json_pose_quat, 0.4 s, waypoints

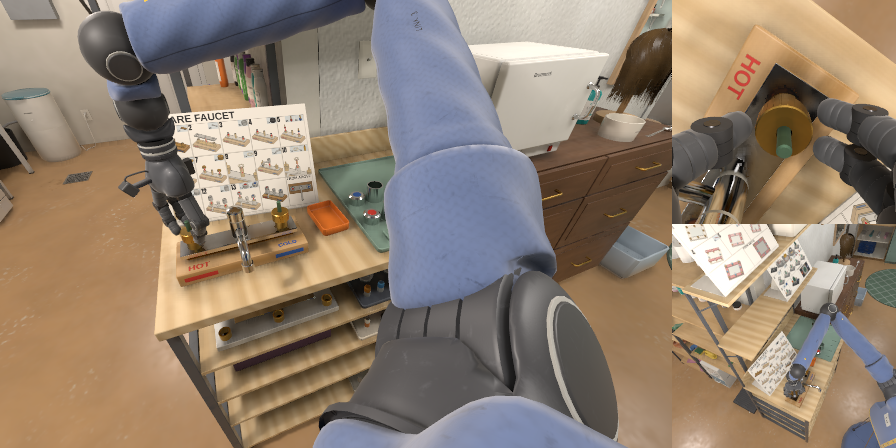R 659 -325 108, 1 0 -100, 100 -7 1, 46, tips 0 -35 177, 15 33 178, -15 34 178. Base. Head -56 37. Camera 104 -78 520, 44 -66 -61, -83 -56 0
{"arm": {"position": [0.659, -0.325, 0.108], "rotation": [0.002, 0.732, 0.682, 0.001], "gripper": 0.046, "thumb": [0.000, -0.035, 0.177], "index": [0.015, 0.033, 0.178], "middle": [-0.015, 0.034, 0.178]}, "base": [0.000, 0.000, 0.000], "head": [-0.979, 0.650]}

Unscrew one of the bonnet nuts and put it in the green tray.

{"arm": {"position": [0.659, -0.325, 0.109], "rotation": [0.002, 0.733, 0.681, 0.002], "gripper": 0.039, "thumb": [0.000, -0.030, 0.177], "index": [0.015, 0.030, 0.178], "middle": [-0.015, 0.029, 0.178]}, "base": [0.000, 0.001, 0.001]}
